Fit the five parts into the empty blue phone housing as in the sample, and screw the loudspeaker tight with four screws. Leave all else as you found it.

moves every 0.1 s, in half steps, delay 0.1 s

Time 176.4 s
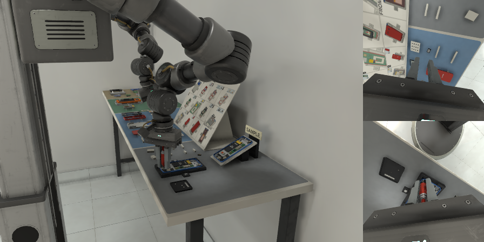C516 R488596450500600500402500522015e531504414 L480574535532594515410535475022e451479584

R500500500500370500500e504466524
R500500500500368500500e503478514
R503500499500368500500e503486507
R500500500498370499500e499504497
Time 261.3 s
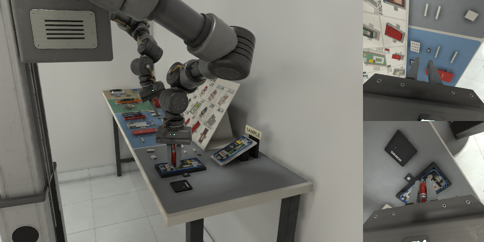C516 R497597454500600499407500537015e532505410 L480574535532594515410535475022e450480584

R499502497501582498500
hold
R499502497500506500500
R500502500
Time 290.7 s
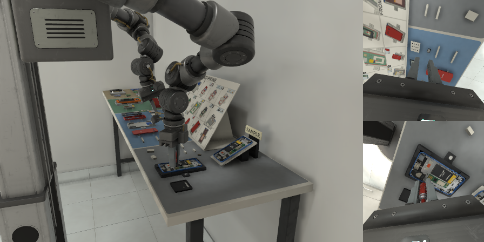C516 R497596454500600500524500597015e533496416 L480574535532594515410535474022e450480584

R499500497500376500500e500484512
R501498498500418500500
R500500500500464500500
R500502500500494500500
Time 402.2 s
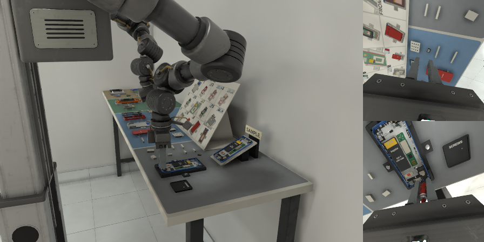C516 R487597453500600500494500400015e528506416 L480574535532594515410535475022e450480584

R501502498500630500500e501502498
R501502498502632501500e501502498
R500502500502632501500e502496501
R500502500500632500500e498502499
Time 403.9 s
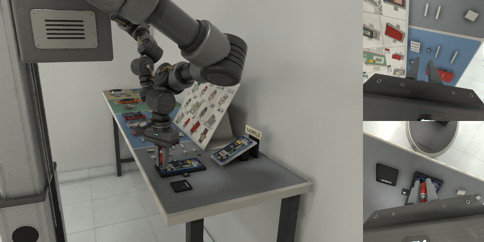C516 R487597453500600500413500550015e528508414 L480574535532594515410535475022e450480584

R500498500498376499500e506464525
R500498500498368499500
R500500500498368499500
R500500500500368500500e504484509
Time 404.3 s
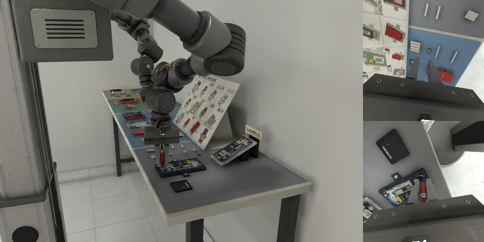C516 R487597453500600500406500467015e529501419 L480574535532594515410535475022e450480584

R501500498500368500500
R499500497499368502500e500500500
R500498500500370500500e499504497
R500500500500370500500e499504497
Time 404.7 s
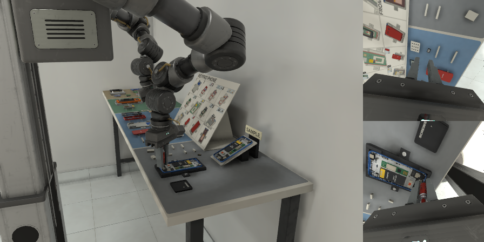C516 R487597453500600500467500406015e529500419 L480574535532594515410535475022e450480584

R499500502500368500500e498504499
R499500502500370500500e499500502
R500500500500370500500e499504497
R500498500500368500500
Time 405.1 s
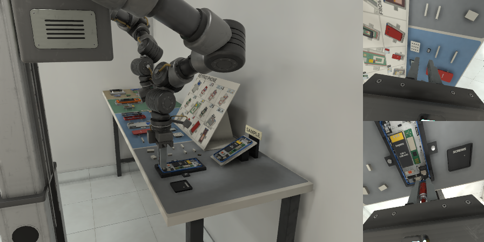C516 R487597454500600500552500415015e529500419 L480574536532594515410535475022e450480584

R500500500500368500500e501500498
R500500500500368500500e500500500
R498500499500368500500e501506494
R500498500500376500500e500500500
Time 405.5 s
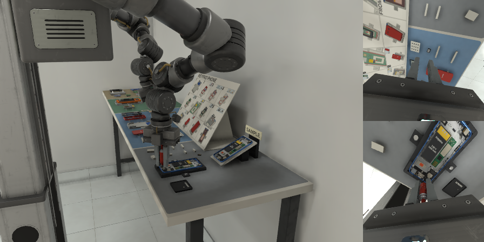C516 R487597454500600500599500487015e529500419 L480574535532594515410535475022e450480584

R498500499500418500500
R500500500500464500500
R500502500
R500504500500510500500
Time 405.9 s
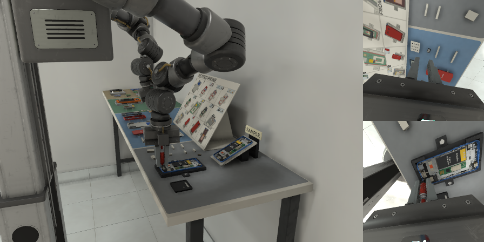C516 R487597454500600500597500524015e529500420 L480574535532594515410535475022e450480584

R500506500500550500500
R500502500500594500500
R501502498501622498500
R501502498501630498500e495528481
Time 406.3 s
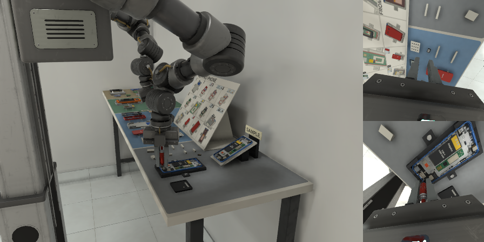C516 R487597454500600500596500472015e529505417 L480574535532594515410535475022e450480584

R501502498500632500500e497516489
R501504498500630500500e500500500
R501504498500632500500e499504497
R501502498500632500500e500500500
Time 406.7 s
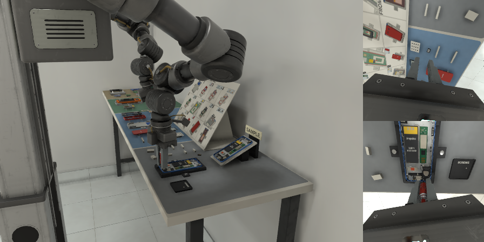C516 R487597454500600500538500408015e528506416 L480574535532594515410535475022e450480584

R501502498500632500500e499504497
R501504498500630500500e501496503
R501504498500632500500e499504497
R501502498500632500500e500500500
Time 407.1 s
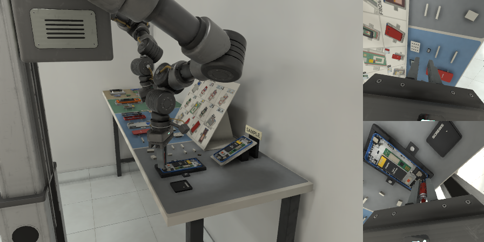C516 R487597454500600500452500412015e528506416 L480574535532594515410535475022e450480584

R499502497500632500500e500500500
R499504497500632500500e499500502
R499504497500632500500e501502498
R498504499500630500500e499504497
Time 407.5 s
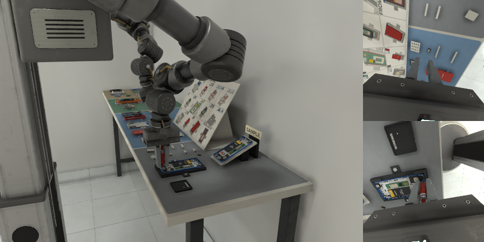C516 R487597453500600500402500482015e528506416 L480574535532594515410535474022e450480584

R500504500502632501500
R500504500502624501500e497516489
R501504498500582500500
R501504498500536500500
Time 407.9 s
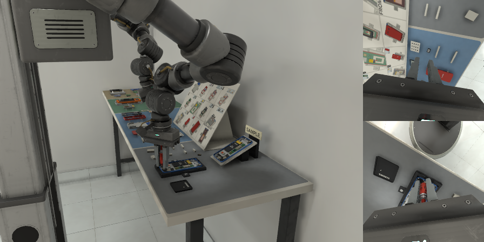C516 R486597453500600500417500556015e528508414 L480574535532594515410535475022e450480584

hold
hold
hold
R500500500
R500496500500492500500
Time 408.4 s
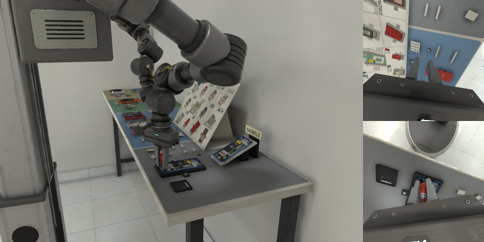C516 R487597453500600500420500559015e528508414 L480574535532594515410535475022e450480584

R500496500500450500500
R498496499500404500500e507468519
R501498498498376499500
R501498498498370499500
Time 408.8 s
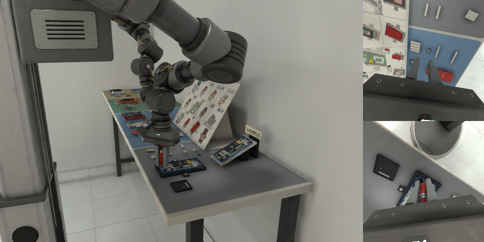C516 R486597453500600500402500522015e529504417 L480574535532594515410535475022e450480584

R500500500498368499500
R500500500500368500500e501486510
R500500500499368502500e501500498
R500500500500370500500e501500498
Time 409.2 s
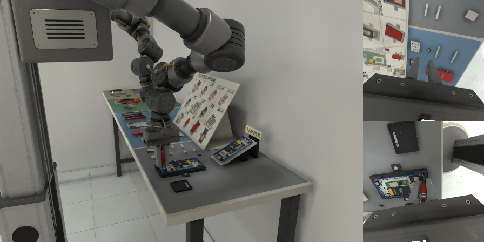C516 R487597453500600500422500437015e529500419 L480574536532594515410535475022e450480584

R500500500500368500500e500500500
R500498500500368500500e501496503
R500498500498368499500e499504497
R500500500500370500500e501500498
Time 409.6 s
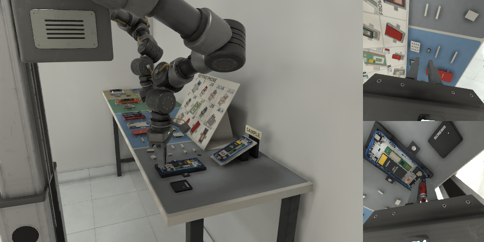C516 R487596453500600500500500400015e529500419 L480574535532594515410535474022e450480584

R500500500500370500500e499504497
R500500500500368500500e501496503
R500500500500368500500e499500502
R500500500500368500500e501502498
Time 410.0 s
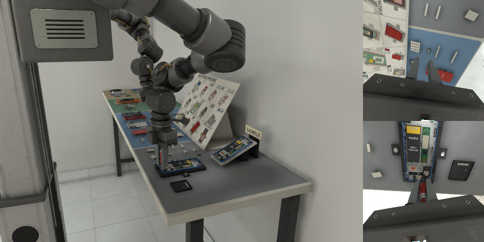C516 R487597453500600500577500437015e529500420 L480574535532594515410535474022e450480584

R498500499500368500500e501500498
R498500499500376500500e499506494
R500500500500418500500
R500500500500464500500e500510493
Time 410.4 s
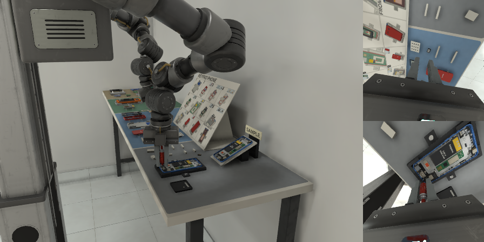C516 R486597454500600500599500516015e529501419 L480574535532594515410535475022e450480584

R500502500500494500500
R499504497500510500500
R501504498500550500500
R500502500500594500500e500514488
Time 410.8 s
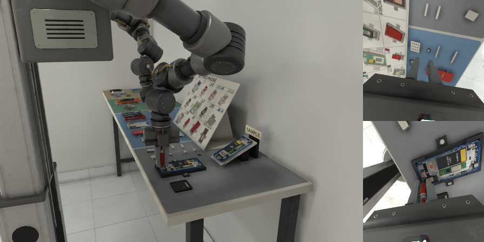C516 R486597453500600500598500519015e529503417 L480574535532594515410535474022e450480584

R500502500500622500500
R500502500500630500500e496520488
R500502500500632500500e497512493
R500504500500632500500e500500500
